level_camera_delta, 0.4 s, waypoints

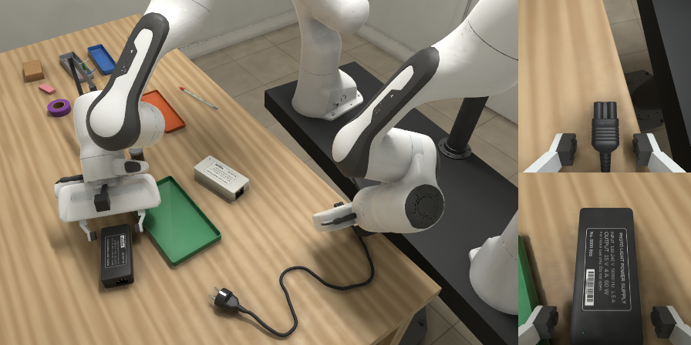R -293 759 570, 16 71 -69, -97 0 -23, 80. L 198 761 629, -24 76 60, 93 0 37, 48. Camera 795, 0 72 70, 100 -1 0

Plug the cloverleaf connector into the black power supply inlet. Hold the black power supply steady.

R500516494500501500500 L498518506
